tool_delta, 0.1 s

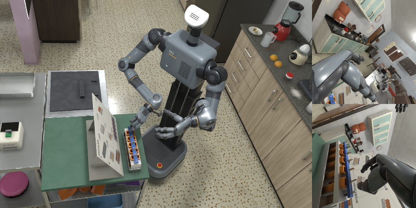R 79 1316 950, -65 71 -26, -18 -48 -86, 17, tips 16 23 124, 26 70 125, 6 44 71, -13 40 63. L 195 987 762, -92 16 35, 33 -14 93, 96, tips 17 13 122, 29 -106 123, 6 -107 125, -18 -107 121. Base. Camera 2351, 13 75 65, 99 -17 0

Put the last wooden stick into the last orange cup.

R482516474500500500514t500490500i501508500m500500503r500500503 L500500500 B500500500
